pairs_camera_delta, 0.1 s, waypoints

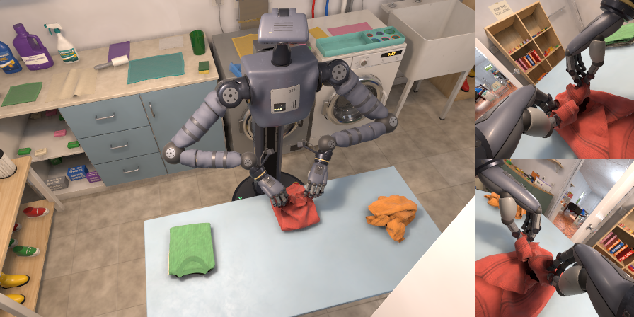R 185 172 1361, 34 70 63, 61 34 -71, 0, tips 18 44 122, 24 58 126, 4 58 126, -13 51 121, -27 52 109. L 297 146 1375, -15 80 58, 28 -53 80, 0, tips 16 -46 121, 22 -59 125, 4 -56 124, -13 -52 122, -27 -54 109. Base. Camera 1237, -6 -66 -75

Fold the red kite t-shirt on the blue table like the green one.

R: position x=-5 y=-6 z=+32 rotation rx=+0.0 ry=-0.1 rz=-0.1 grip=+1 thumb thumb_x=+1 thumb_y=+24 thumb_z=-12 index index_x=-5 index_y=-18 index_z=-7 middle middle_x=+0 middle_y=-10 middle_z=-5 ring ring_x=+0 ring_y=+0 ring_z=+0 little little_x=+0 little_y=+0 little_z=+0 | L: position x=-5 y=-5 z=+31 rotation rx=+0.1 ry=-0.2 rz=-0.2 thumb thumb_x=+2 thumb_y=-20 thumb_z=-10 index index_x=-2 index_y=+18 index_z=-7 middle middle_x=+1 middle_y=+7 middle_z=-2 ring ring_x=+0 ring_y=-1 ring_z=+0 little little_x=+0 little_y=+0 little_z=-1 | base forward=+0 left=+0 turn_left=+0.0
